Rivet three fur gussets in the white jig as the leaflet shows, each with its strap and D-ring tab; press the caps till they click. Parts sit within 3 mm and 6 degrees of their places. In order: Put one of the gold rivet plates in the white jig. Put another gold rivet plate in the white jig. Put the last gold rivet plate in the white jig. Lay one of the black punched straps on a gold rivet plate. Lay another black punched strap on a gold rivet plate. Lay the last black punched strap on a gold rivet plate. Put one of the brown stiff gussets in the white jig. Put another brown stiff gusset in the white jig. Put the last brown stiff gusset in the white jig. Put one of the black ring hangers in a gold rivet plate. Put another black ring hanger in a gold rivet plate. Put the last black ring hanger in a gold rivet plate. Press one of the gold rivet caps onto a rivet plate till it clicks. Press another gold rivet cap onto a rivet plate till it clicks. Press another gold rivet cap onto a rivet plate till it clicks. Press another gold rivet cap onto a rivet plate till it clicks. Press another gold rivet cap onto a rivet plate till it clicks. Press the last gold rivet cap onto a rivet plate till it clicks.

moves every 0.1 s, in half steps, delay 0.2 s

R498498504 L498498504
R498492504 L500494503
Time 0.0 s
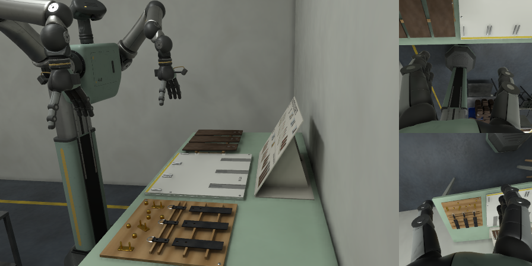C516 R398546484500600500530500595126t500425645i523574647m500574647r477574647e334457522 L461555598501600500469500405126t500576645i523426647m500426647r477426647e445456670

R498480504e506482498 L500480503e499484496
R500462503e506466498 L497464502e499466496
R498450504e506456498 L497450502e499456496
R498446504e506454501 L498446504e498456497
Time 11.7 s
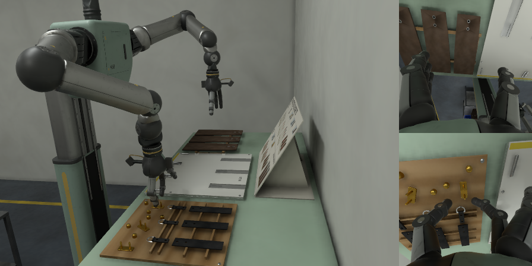C516 R462611478503600509520490597035t500466645i523602629m500518647r477602629e412506426 L512574616500600499480499402126t500576645i523426647m500426647r477426647e481471677

Rt500501499m500497499 L509536587e464546546
Rt500504499i500498502m500491497r500498502 L509530573e468538538
Rt500502500i500500501m500500501r500500501 L505522554
Rt500504501m500502501 L502514533
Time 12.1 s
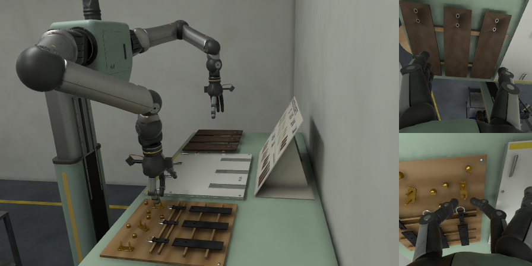C516 R462611478503600509520491597021t500477645i523602629m500516646r477602629e412506426 L515583637500600499480499402126t500576645i523426647m500426647r477426647e472481690

L499504513
Rt500501500m500499500
Rt500503500m500501500
hold
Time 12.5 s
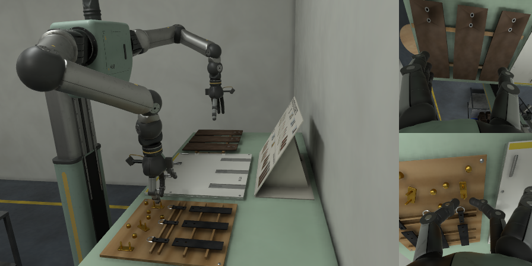C516 R462611478503600509520491597018t500480645i523602629m500515647r477602629e412506426 L516586646500600500480500402126t500576645i523426647m500426647r477426647e469484693

Rt500502500
hold
R499500498 L497498500
hold
hold
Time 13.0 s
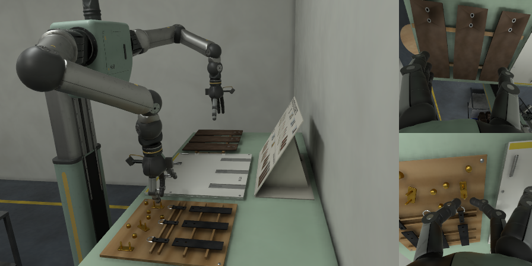C516 R462611478503600509520491597016t500482645i523602629m500516647r477602629e412506426 L516586645500600500480500402126t500576645i523426647m500426647r477426647e469484693

L497498500
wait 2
R498508501502502499500
R498518501
R498522501
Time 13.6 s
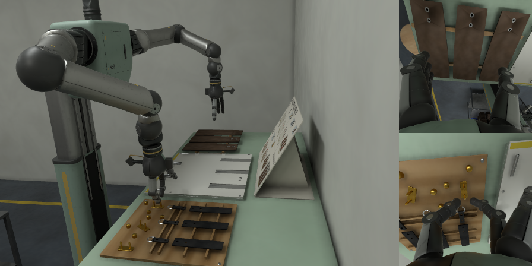C516 R462612478503600509520490597016t500482645i523602629m500516647r477602629e412506426 L516586645500600500480500402126t500576645i523426647m500426647r477426647e469484693

R498520501502500499500
R498514501
hold
hold
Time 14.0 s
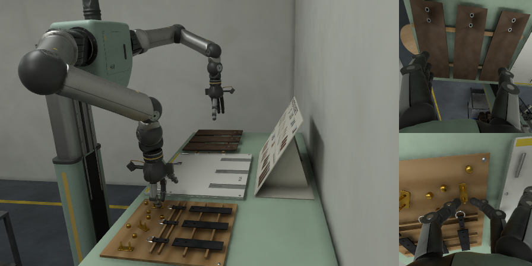C516 R462616478503599510521489597016t500482645i523602629m500516647r477602629e413508426 L516586645500600500480500402126t500576645i523426647m500426647r477426647e469484693

R497498500
Rt500502500m500499500
Rt500505500m500495500
Rt500505500
Rt500505500m500495500
Rt500505500m500495500
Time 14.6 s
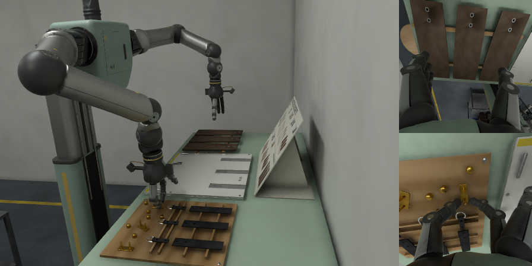C516 R462617478504599510521489597014t500484645i523602629m500515647r477602629e412508426 L516586645500600500480500402126t500576645i523426647m500426647r477426647e469484693

Rt500505500m500495500
Rt500505500m500495500
Rt500502499m500496498
Rt500506497i500498502m500489495r500498502
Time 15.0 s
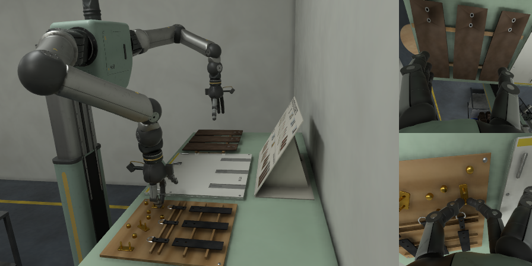C516 R462617478504599510521489597003t500489645i523602629m500509647r477602629e412508426 L516586645500600500480500402126t500576645i523426647m500426647r477426647e469484693

Rt500511494i500494505m500482490r500494505
Rt500512494m500481490
R497488500t500512494i500494505r500494505
R498474501i500494505r500494505
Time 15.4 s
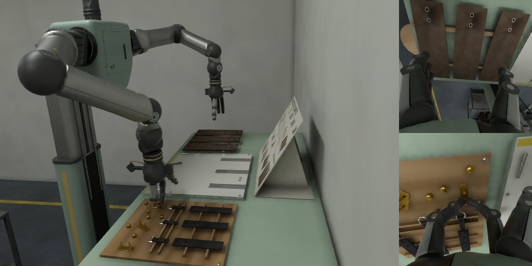C516 R462617478504599510521489597000t500490645i523600631m500508646r477600631e412508426 L516586645500600500480500402126t500576645i523426647m500426647r477426647e469484693

R504464509i500494505r500494505
R510462517i500494504r500494504
R520472530
R529484546r500497502
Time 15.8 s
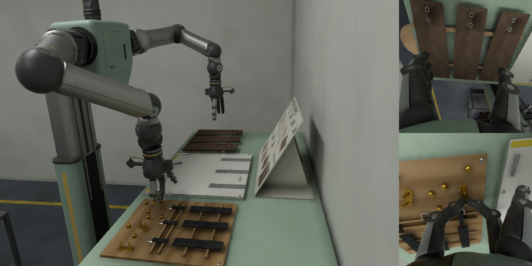C516 R462612478504599511521489597000t500491644i523593637m500507646r477593637e412506426 L516586645500600500480500402126t500576645i523426647m500426647r477426647e469484693

R542494564500500503500r500496503e583508529
R552498578e603508543
R556498588r500499501
R559498591501500502500r500502499
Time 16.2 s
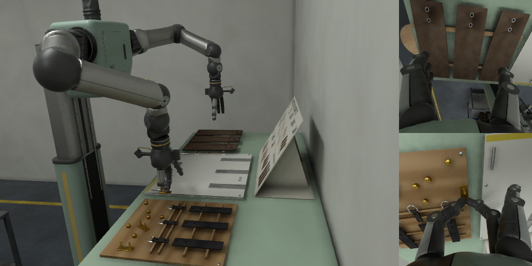C516 R469608488503599510521489597000t500491644i523585642m500507646r477588640e423507429 L516586645500600500480500402126t500576645i523426647m500426647r477426647e469484693

R556498590
R556498590
R558498589500500500500
R559500591e579506584
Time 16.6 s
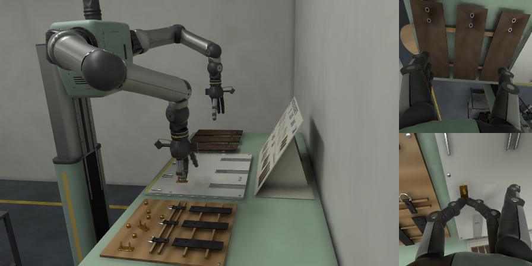C516 R481608508501599511522489597000t500491644i523585643m500507646r477588641e444510442 L516586645500600500480500402126t500576645i523426647m500426647r477426647e469484693

R559500591501498502500
R560498592
R556498588500500500500
R558496589500500500500
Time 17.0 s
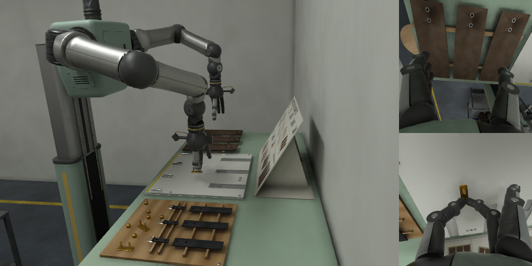C516 R495608528500599511521489597000t500491644i523585643m500507646r477589640e461512460 L516586645500600500480500402126t500576645i523426647m500426647r477426647e469484693

R558498589 L496496498
R558498589e539496608
R558498589500500500500
R558498586
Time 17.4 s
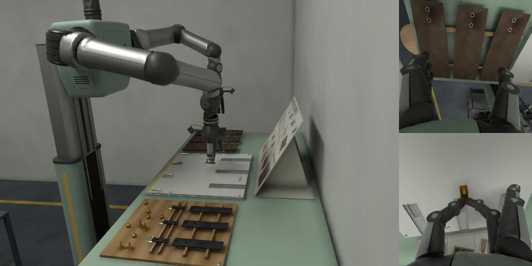C516 R507608548499599511521490597000t500491644i523585643m500507646r477589640e471513481 L516586646500600500480500402126t500576645i523426647m500426647r477426647e469484693

R551506579503500500500
R542516568
R526524538
R508526511
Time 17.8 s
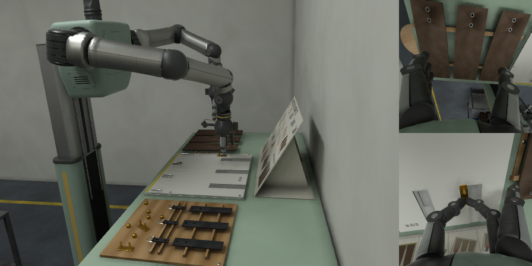C516 R521610569497599512521489597000t500491644i523585643m500507646r477589640e476514512 L516586646500600500480500402126t500576645i523426647m500426647r477426647e468484693

R499518496
hold
hold
hold
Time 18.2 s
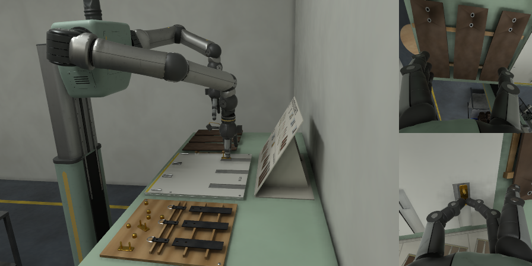C516 R523614573497599512521489597000t500491644i523585643m500507646r477589640e476516517 L516586646500600500480500402126t500576645i523426647m500426647r477426647e469484693

hold
hold
R495498496
R495498494
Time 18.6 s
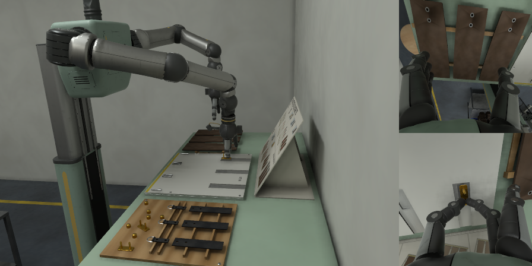C516 R523615573498599512521489597000t500491644i523585643m500507646r477589640e476516517 L516586646500600500480500402126t500576645i523426647m500426647r477426647e469484693

hold
R496496498
hold
hold
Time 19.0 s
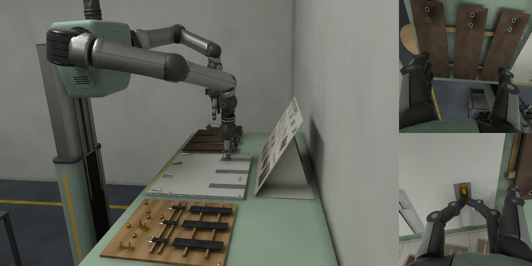C516 R523615572498599512521489597000t500491644i523585643m500507646r477589640e476516516 L516586645500600500480500402126t500576645i523426647m500426647r477426647e469484693

R496500495500502503500
R498504494501504504500
R496506495501504504500
R496506498
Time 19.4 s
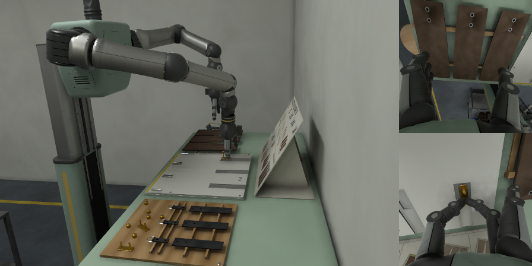C516 R523615572497599512522489597000t500491644i523585643m500507646r477589640e476516516 L516586646500600500480500402126t500576645i523426647m500426647r477426647e469484693

R496506498
R496506498
hold
hold
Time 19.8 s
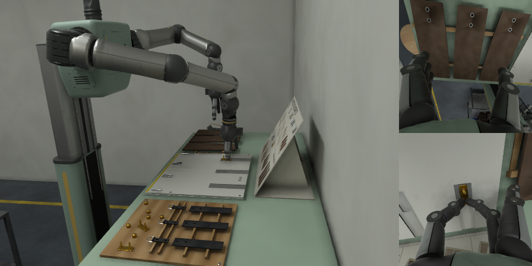C516 R523616572495599512524490597000t500491644i523585643m500507646r477589640e475517518 L516586646500600500480500402126t500576645i523426647m500426647r477426647e469484693

hold
Rt500509496i500503498m500486493
Rt500503499i500501499m500495498
Rt500499500i500501500m500501500
hold
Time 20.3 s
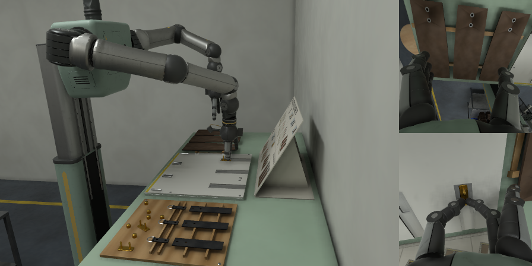C516 R523617572495599512524490597000t500491644i523585643m500507646r477589640e475517519 L516586645500600500480500402126t500576645i523426647m500426647r477426647e469484693

Rt500499500i500502499
Rm500501500
Rt500497500i500502499m500503500r500502499
Rt500493500i500507495m500507500r500506496
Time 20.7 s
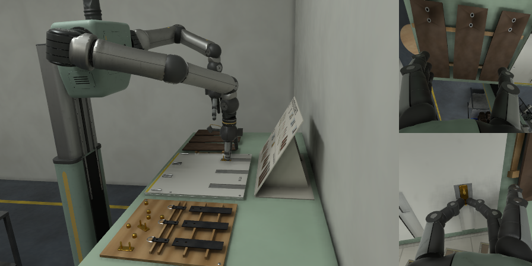C516 R523617572495599512524490597002t500489645i523585643m500509646r477589640e475517519 L516586645500600500480500402126t500576645i523426647m500426647r477426647e469484693

Rt500493500m500506500r500509493
Rt500495500i500511492
Rr500507494
R496498495i500508494r500507494
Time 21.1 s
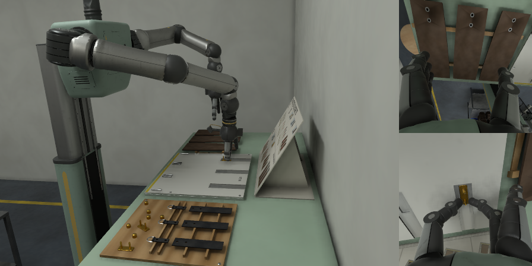C516 R523617572495599512524489597012t500485645i523588641m500514646r477593637e475517519 L516586646500600500480500402126t500576645i523426647m500426647r477426647e469484693

R496496495t500497501i500508493r500507494
R496484495i500507494
R495470494r500506494
R486460478r500504496
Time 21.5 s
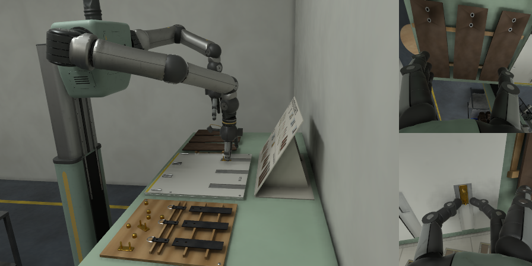C516 R523617572495599512524489597015t500484644i523597634m500516646r477597634e475517518 L516586646500600500480500402126t500576645i523426647m500426647r477426647e469484693

R474458457t500501500
R462472431t500501500r500502498e500484406
R452488414500498500500
R446498403499498498500
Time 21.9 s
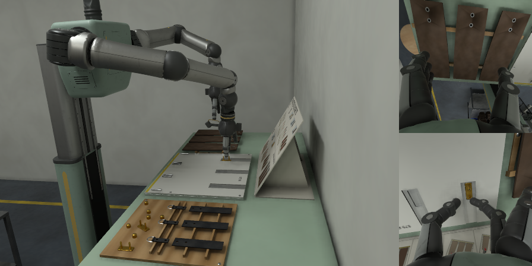C516 R520609566496599512524489597017t500482645i523602629m500516647r477599633e476513502 L516586646500600500480500402126t500576645i523426647m500426647r477426647e469484693

R444500402r500502498
R444500400
R445498401500498500500r500505496
R444498400e453490405
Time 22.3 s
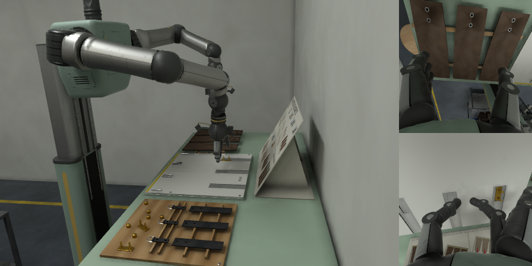C516 R509608545497599511523490597016t500482645i523603629m500516647r477597634e470513477 L516586645500600500480500402126t500576645i523426647m500426647r477426647e468484693

R444498400r500506494e446490408
R447498400499498498500r500503497e444488417
R446500398r500503497
R447498400
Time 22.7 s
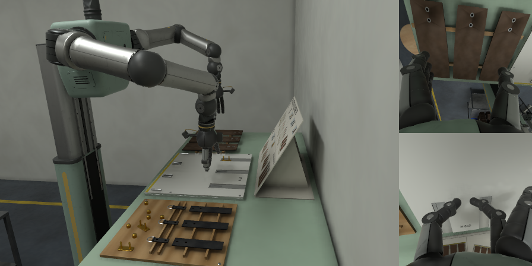C516 R498608523498599511522490597016t500482645i523603629m500516647r477600631e458511456 L516586645500600500480500402126t500576645i523426647m500426647r477426647e468484693

R446498398500500500500
R444500400
R445500401499498498500
R447500400e417482447
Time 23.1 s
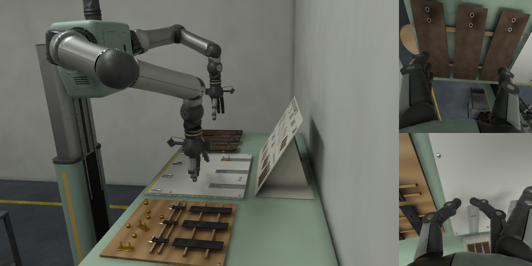C516 R489608504499599511521490597016t500482645i523603629m500516647r477600631e446509443 L516586645500600500480500402126t500576645i523426647m500426647r477426647e468484693

R446500398e413480452
R444498400500498497500e408484458
R444498400e407482464
R446498403
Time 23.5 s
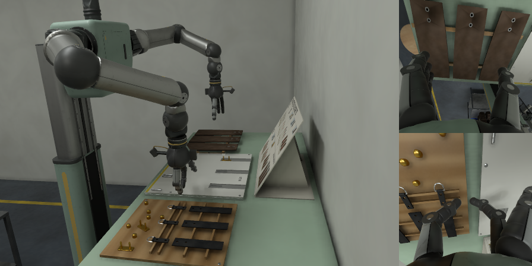C516 R476608479500599510520490598016t500482645i523603629m500516647r477600631e421505428 L516586645500600500480500402126t500576645i523426647m500426647r477426647e468484693

R448498402
R444500400499500498500
R445500401499498498500
R444498400499498498500
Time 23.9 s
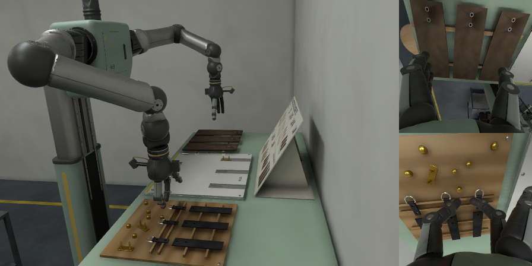C516 R465608457501599511519489598016t500482645i523603629m500516646r477600631e402502423 L516586645500600500480500402126t500576645i523426647m500426647r477426647e469484693

R448498402
R450500408499500498500
R454504417
R469512444
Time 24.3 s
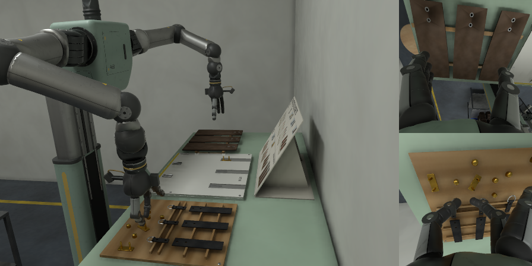C516 R455608438502599510518490598016t500482645i523603629m500516646r477600631e390500423 L516586645500600500480500402126t500576645i523426647m500426647r477426647e469484693

R484518472
R494512492
hold
hold
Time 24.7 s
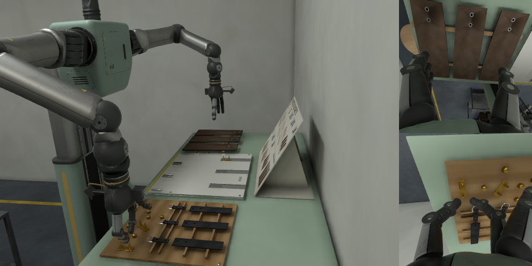C516 R449611425503599510518489598016t500482645i523603629m500516646r477600631e384499423 L516586645500600500480500402126t500576645i523426647m500426647r477426647e469484693

hold
hold
hold
R500498503
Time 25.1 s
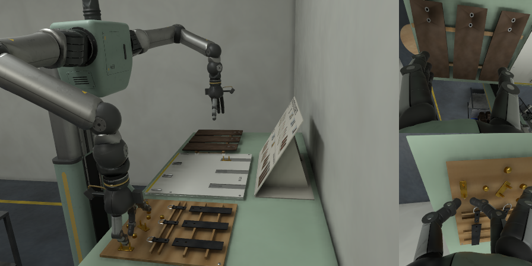C516 R449611425503599510518490598016t500482645i523603629m500516646r477600631e384499423 L516586645500600500480500402126t500576645i523426647m500426647r477426647e469484693

R501498504
hold
hold
hold
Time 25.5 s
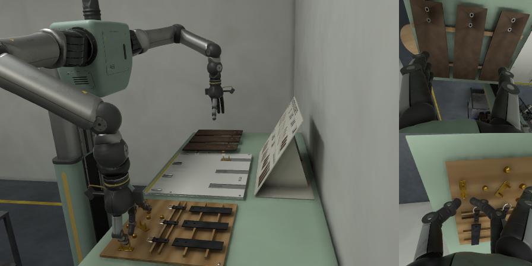C516 R449611425503599510518490598016t500482645i523603629m500516646r477600631e385499423 L516586645500600500480500402126t500576645i523426647m500426647r477426647e469484693

R498510501499498498500
R498522501
R497524500
R497522500
R498514501
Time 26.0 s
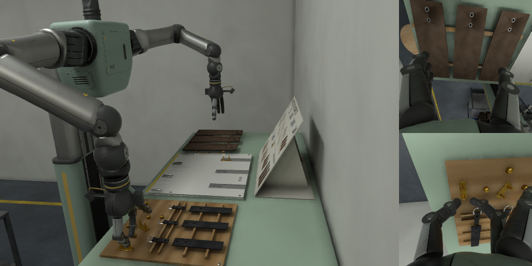C516 R449614425503600509517490598016t500482645i523603629m500516646r477600631e385500423 L516586645500600500480500402126t500576645i523426647m500426647r477426647e469484693

hold
hold
hold
Rt500504500m500497500r500502498
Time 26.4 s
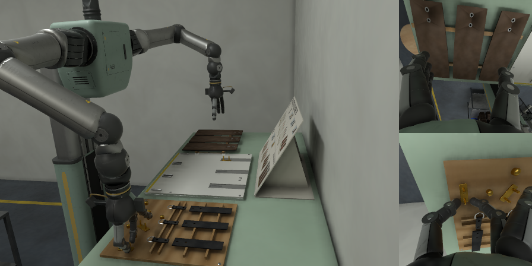C516 R449617425503600509517490598016t500482645i523603629m500516646r477600631e387501423 L516586645500600500480500402126t500576645i523426647m500426647r477426647e469484693

Rt500505500m500495500
Rt500505500
Rt500505500m500495500
Rt500505500m500495500
Rt500505500m500495500
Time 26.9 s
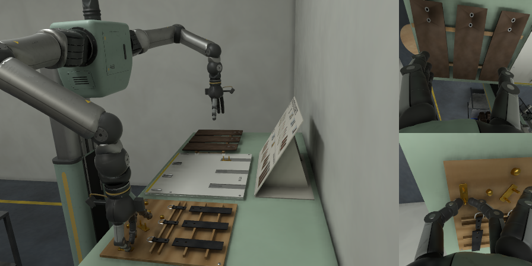C516 R449617425503600509517490598006t500487645i523603629m500511647r477600632e387501423 L516586645500600500480500402126t500576645i523426647m500426647r477426647e469484693

Rt500501500m500498500
Rt500504498i500499501m500493497r500502498
Rt500509496i500496503m500486493r500499501
Rt500513494i500493506m500481490r500496503
R498492501t500512494i500494505r500494505
